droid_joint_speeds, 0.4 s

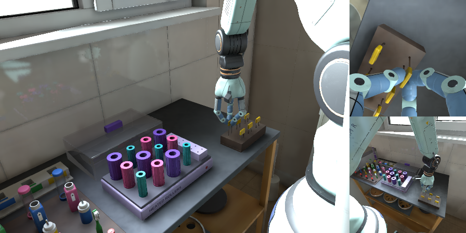R joints 28 34 115 5 27 -35, 364 -213 842, -4 0 -100, 100 4 -4, 2, tips 0 -11 146, 6 6 144, -6 5 145. Torso joints 283. Base. Camera -95 445 1272, 66 -60 -46, -69 -72 -5

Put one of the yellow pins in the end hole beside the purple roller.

[-0.04, -0.27, 0.00, -0.05, 0.28, 0.09, 1.00, 0.000, 0.000, 0.000, 0.000, 0.000, 0.000, 0.000, 0.000, 0.000, 0.000, 0.000, 0.000, 0.000]
